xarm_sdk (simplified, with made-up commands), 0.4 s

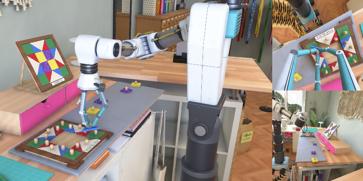R 421 3 73, 0 0 -100, 84 55 0, 7, tips 0 -9 198, 9 5 199, -9 5 199. Base. Camera -99 801 572, 37 -86 -36, -91 -41 4
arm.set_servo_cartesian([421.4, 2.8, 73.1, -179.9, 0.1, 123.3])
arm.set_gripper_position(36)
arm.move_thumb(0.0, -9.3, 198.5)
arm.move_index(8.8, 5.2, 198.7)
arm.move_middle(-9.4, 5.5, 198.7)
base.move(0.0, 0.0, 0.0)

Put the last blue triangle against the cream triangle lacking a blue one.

arm.set_servo_cartesian([424.2, 25.9, 52.5, -179.9, 0.0, 121.1])
arm.set_gripper_position(0)
arm.move_thumb(0.0, -0.3, 195.5)
arm.move_index(-4.3, -1.8, 193.7)
arm.move_middle(4.5, -2.5, 192.8)
base.move(-0.2, -0.2, 0.0)
